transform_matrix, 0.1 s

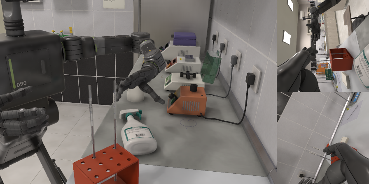R 401 -147 1166, 28 95 15, 95 -25 -17, 96, tips 15 -12 123, 21 106 124, 4 106 125, -13 107 122, -28 104 102. L 492 148 1086, 72 -46 -52, 38 89 -26, 96, tips 15 36 107, 21 -130 107, 4 -130 108, -13 -131 105, -31 -125 84. Camera 936 -383 1409, -61 70 -38, 75 66 1
right matrix: 0.127 0.952 0.280 0.401 -0.188 -0.254 0.949 -0.147 0.974 -0.173 0.146 1.166; gripper: 0.096; thumb: 0.015 -0.012 0.123; index: 0.021 0.106 0.124; middle: 0.004 0.106 0.125; ring: -0.013 0.107 0.122; little: -0.028 0.104 0.102
left matrix: -0.579 0.377 0.723 0.492 0.004 0.888 -0.460 0.148 -0.816 -0.263 -0.515 1.086; gripper: 0.096; thumb: 0.015 0.036 0.107; index: 0.021 -0.130 0.107; middle: 0.004 -0.130 0.108; ring: -0.013 -0.131 0.105; little: -0.031 -0.125 0.084

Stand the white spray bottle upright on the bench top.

right matrix: 0.126 0.952 0.279 0.401 -0.188 -0.254 0.949 -0.147 0.974 -0.172 0.147 1.166
left matrix: -0.603 0.456 0.654 0.480 0.169 0.875 -0.454 0.148 -0.779 -0.163 -0.605 1.066; middle: 0.004 -0.131 0.108; ring: -0.013 -0.131 0.104; little: -0.030 -0.125 0.083
